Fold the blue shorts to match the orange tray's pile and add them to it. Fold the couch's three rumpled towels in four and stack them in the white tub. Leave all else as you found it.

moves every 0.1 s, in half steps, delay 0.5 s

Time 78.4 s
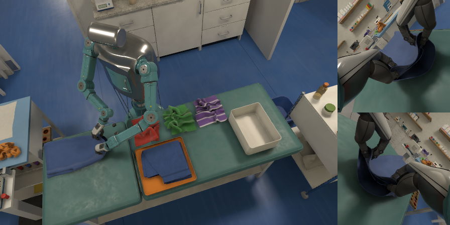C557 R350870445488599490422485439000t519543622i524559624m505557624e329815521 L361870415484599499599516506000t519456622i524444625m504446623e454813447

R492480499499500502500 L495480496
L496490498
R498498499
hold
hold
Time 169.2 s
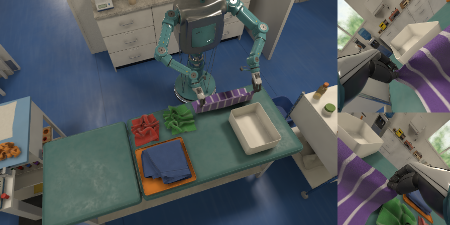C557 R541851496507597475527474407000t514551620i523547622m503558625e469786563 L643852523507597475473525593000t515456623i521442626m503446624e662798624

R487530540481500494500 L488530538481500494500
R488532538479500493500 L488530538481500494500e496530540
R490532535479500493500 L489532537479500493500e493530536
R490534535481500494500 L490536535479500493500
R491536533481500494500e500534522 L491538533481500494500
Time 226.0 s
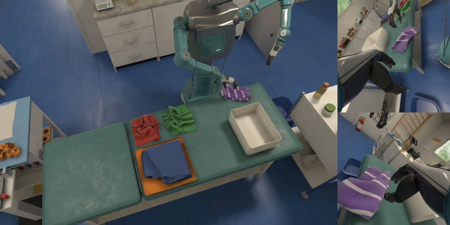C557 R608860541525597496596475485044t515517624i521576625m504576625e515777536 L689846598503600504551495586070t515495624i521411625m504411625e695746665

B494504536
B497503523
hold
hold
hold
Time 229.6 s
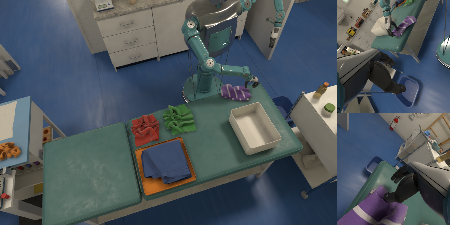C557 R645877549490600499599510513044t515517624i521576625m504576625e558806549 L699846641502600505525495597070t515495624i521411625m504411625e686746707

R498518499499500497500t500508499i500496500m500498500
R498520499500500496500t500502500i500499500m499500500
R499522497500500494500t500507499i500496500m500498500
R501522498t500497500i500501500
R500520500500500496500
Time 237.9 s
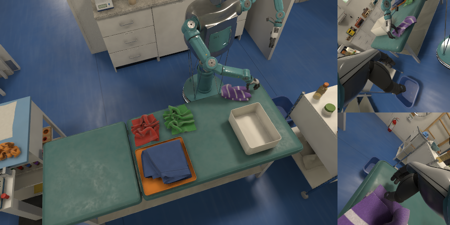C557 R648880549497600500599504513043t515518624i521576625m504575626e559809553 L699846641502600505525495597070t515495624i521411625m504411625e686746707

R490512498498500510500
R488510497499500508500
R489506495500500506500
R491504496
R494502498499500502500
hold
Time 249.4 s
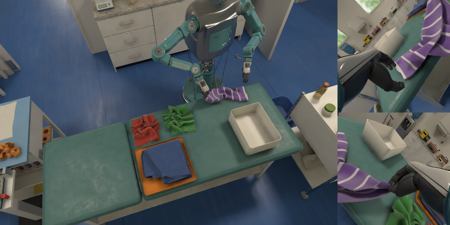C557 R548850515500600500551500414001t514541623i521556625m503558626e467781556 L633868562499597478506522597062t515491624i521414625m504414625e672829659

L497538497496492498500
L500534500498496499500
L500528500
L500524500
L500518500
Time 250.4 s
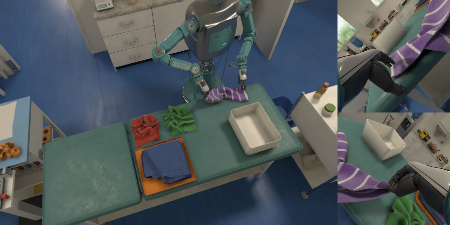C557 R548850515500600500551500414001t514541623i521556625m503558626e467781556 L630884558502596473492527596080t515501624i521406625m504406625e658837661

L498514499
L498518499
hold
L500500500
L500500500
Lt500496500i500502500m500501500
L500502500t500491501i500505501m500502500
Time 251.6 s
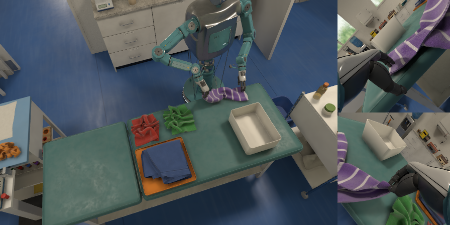C557 R547850515500600500551500414001t514541623i521556625m503558626e467781556 L630887558502596472492528596076t515497624i521407625m504406625e657838661

L501504509494500500500i500505500m500505500
L501504509492500499500t500496500i500506500m500505500
L500504511492500499500t500497500i500506500m500505500
L498504510492500499500t500496500m500505500
L498504510492500499500t500496500i500505500m500505500
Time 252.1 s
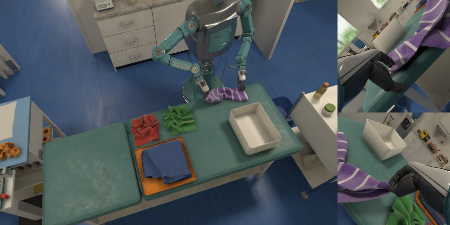C557 R548850515500600500551500414001t514541623i521556625m503558626e467781556 L629888560502595468492532594066t515492624i521412625m504410625e655838664

L498504510489500500500t500496500i500505500m500510500
L498504510489500500500t500496500i500505500m500505500
L501504509487500499500t500497500i500505500m500505500
L501504509487498499500t500497500i500505500m500506499
L498504510486498498500t500497500i500505500
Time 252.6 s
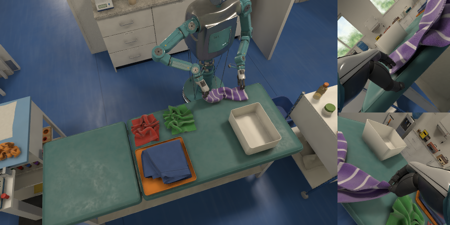C557 R548850515500600500551500414001t514541623i521556625m503558626e467781556 L629888562503592460493540591057t515487624i521416625m504414625e652839670

L498504510486500498500t500497500i500505500m500506500
Lt500497500i500505500m500505500
L501500503500500500500t500497500i500505500m500505500
L502496496506500500500t500497500i500505500m500506500
L502494496511500500500t500496500i500505500
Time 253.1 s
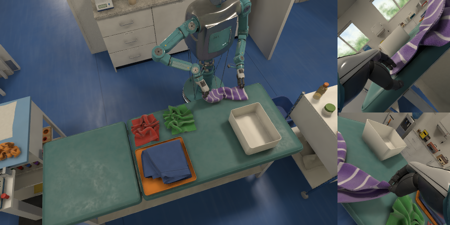C557 R548850515500600500551500414001t514541623i521556625m503558626e467781556 L629888564504586450492550586045t515482624i521422625m504421625e644840676

L502494496514500502500t500496500i500505500m500505500
L500496496514500502500t500496500i500505500m500506500
L500496496516500502500t500496500i500506500m500506500
L500496496519500501500t500496500i500504500m500506499
L502496496517500501500t499496500i500505500m500506499
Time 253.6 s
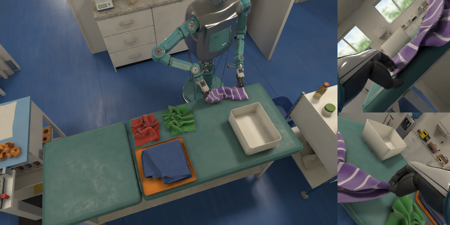C557 R548850515500600500551500414001t514541623i521556625m503558626e467781556 L629888564504587450493550586034t516478624i521429625m504428626e645840677

L501498498514500502500t500499500i500503499m500503499
L500498496513500501500t501487497i500511497m500507498
L500500494513500501500t502476491i499518493m501510496
L500500494514500502500t503471488i499521492m501512496
L502500496516500502500m501510496
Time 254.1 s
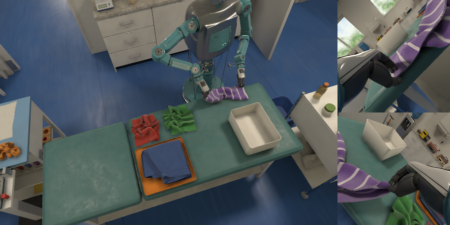C557 R548850515500600500551500414001t514541623i521556625m503558626e467781556 L629887563503593463492537593023t515472624i521434626m504433626e654838670

L502500496517500501500i499515494
L500502494519500501500t502482492i499516494
L500502494514500502500t502481491i499517493m500505498
L502502494m500506498
L502502496t502480490i499517493
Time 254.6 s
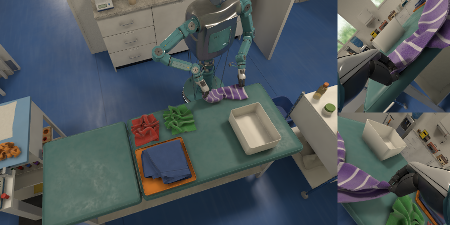C557 R547850515500600500551500414001t514541623i521556625m503558626e467781556 L629886562502597475492525596000t517457620i521444623m505444622e657837664

L502502496498500499500t502479490m500506498
L500502494496500498500i499517493m500506498
L500502496494500500500t502478490i498517493m500506498
L498502495t501477489i496518492m500506498
Li494516493
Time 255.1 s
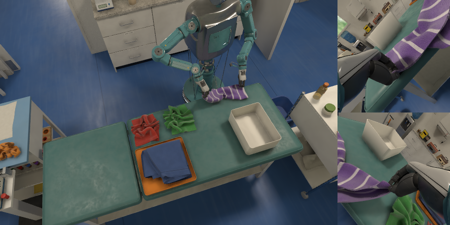C557 R548850515500600500551500414001t514541623i521556625m503558626e467781556 L629886562501599484492516598000t517458621i521445623m505445623e659837659

L496500498t501477489m500505498
Lm500505498
L498502499t501476489i492514494m500506498
hold
Lt502475488i492515493m501507497
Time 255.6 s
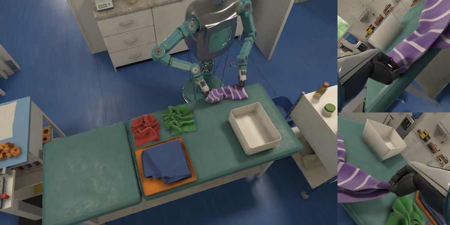C557 R548850515500600500551500414001t514541623i521556625m503558626e467781556 L630886561502598481492519598000t518457621i527449623m505448622e659837659

Li493517492
hold
Li495518491m500507497
Lt504475488i497519491
Li498519490
Li499520490
Lt504475487m500508496
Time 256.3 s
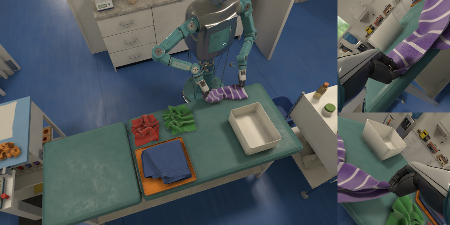C557 R547850515500600500551500414001t514541623i521556625m503558626e467781556 L629885561501598481492519598000t515456622i523449625m505449623e659837659

hold
R501494498 L504488500500498500500
R503484497 L507468499503496499500
R505470498 L510440498503496499500t505475487i499521490
R509460499 L513418499504494500500
R513454501 L520408500506492500500
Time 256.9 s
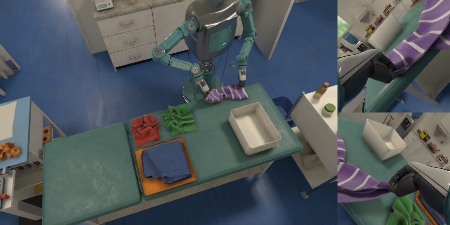C557 R547850515500600500551500414001t514541623i521556625m503558626e467781556 L629885561501598481492519598000t514456622i520448625m504449623e659837659

R514454502500502500500 L525408502506490500500
R520454504 L531410504506488500500m501508496e524484473
R526454506 L536410507508486501500e526482470
R532454511 L542412509507484503500e524482469
R536454513500502500500e526502474 L545416512507484503500
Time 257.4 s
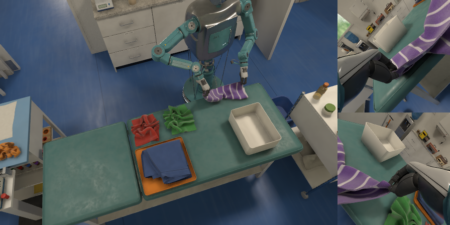C557 R549844515500600500551500414001t514541623i521556625m503558626e467779555 L632872561502599484488516598000t515456622i521449625m504449623e662835657

R538454514 L548416514508484501500
R542454513 L550416515508484501500
R542454513502502501500 L550418515508484501500
R544454514 L550418516506486500500
R546454515500502500500 L550418516506486502500t504474486
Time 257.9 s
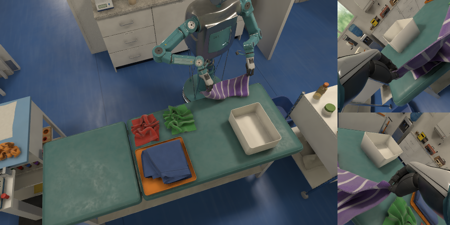C557 R555831517500600500550500413001t514541623i521556625m503558626e471779551 L641848563502599490476510597000t515456622i521448625m504449624e668831649

R548452514 L551420517504484502500e544448468
R547456513 L548428516504486502500e559434479
R542462513500502500500 L544438514504488500500e563428490
R534472512 L534452512504490502500e553436498
R527478509 L527464509502492501500e540450504
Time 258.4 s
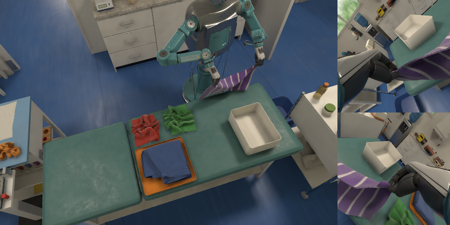C557 R566819520500600500548500413001t514541623i521556625m503558626e483781542 L654826567501600496464504593000t515456622i521448625m504449624e674824640

R516486504 L516478504502496501500e523470503
L506492502
Lt504474487
hold
hold
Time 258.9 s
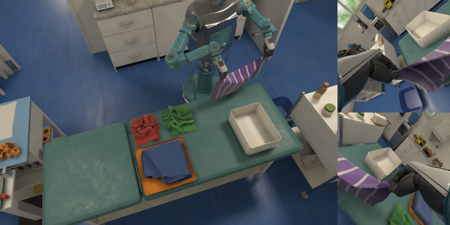C557 R577809524500600500547500412001t514541623i521556625m503558626e496780535 L665810571500600499453501588000t515456622i521448625m504449624e688808637

hold
hold
B496506494
B488518482
R502498505 B480531470
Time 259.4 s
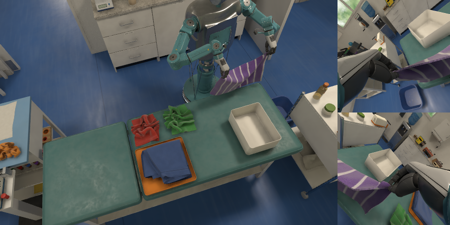C557 R578808524500600500547500412001t514541623i521556625m503558626e497780535 L666808572500600500452500588000t515456623i521448626m504449624e689806638

B475541462
B472547457
B472547456
B475542460
B480533468
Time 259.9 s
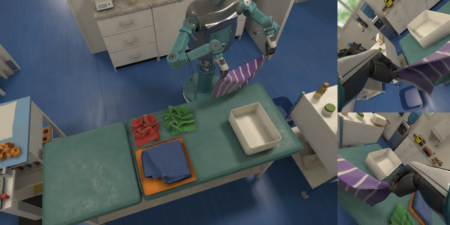C557 R576808528500600500544500410001t514541623i521556625m503558626e495780546 L666809573500600500456500590000t515456623i521448626m504449624e693806639

B487520480
B495507492
hold
hold
hold
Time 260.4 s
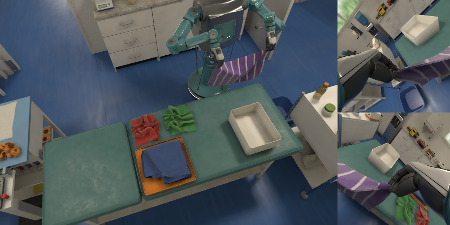C557 R574808553500600500530500405001t514541623i521556625m503558626e495780581 L669808583500600500470500595000t515456623i521448626m504449624e705806643

hold
hold
hold
hold
hold
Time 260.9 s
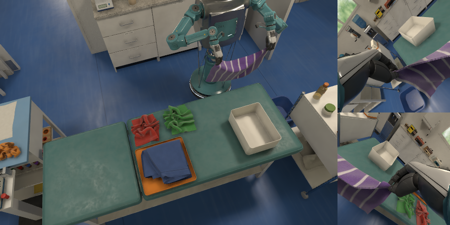C557 R573808556500600500527500404001t514541623i521556625m503558626e495780584 L669808583500600500472500596000t515455623i521448626m504449624e705806643

hold
hold
hold
R498506499 L502506501
R496512498 L504512502e514494514
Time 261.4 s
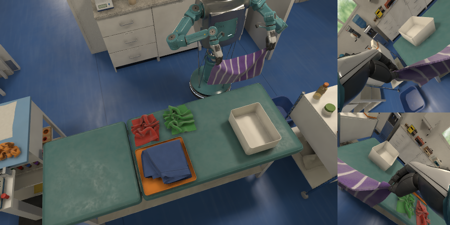C557 R573808556500600500527500404001t514541623i521556625m503558626e495780584 L669808584500600500472500596000t515455623i521448626m504449624e705806643

R494522500 L506520502e523488523
R492528499 L508526501e527484529
R492530499 L507530503e524486530
R493528497 L507528503e517494527
R492526499 L507524503
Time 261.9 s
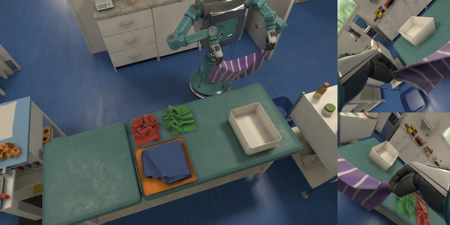C557 R573809556500600500527500404001t514541623i521556625m503558626e495781585 L669809584500600500472500596000t515455623i521448626m504449624e706806644

R492522499 L506522500
R494518498 L504516500
R496512498 L504512502
R498506499
hold
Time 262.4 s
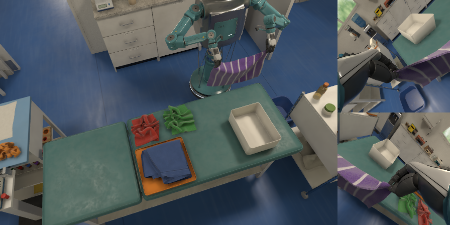C557 R571816555500600500527500404001t514541623i521556625m503558626e492783588 L671816584500600500472500596000t515455623i521448626m504449624e712804651

hold
hold
hold
hold
hold
